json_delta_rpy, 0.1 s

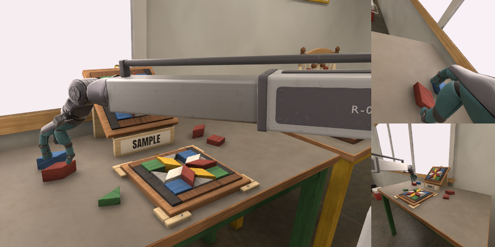R 734 586 905, 0 -1 -100, 71 71 -1, 62, tips 15 9 122, 24 85 123, 7 86 123, -9 32 78, -18 32 71. Base. Camera -59 554 1281, 86 -39 -34, -40 -92 5

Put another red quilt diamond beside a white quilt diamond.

{"arm": {"position": {"x": 0.2, "y": 0.5, "z": 0.0}, "grip": 0.67}}
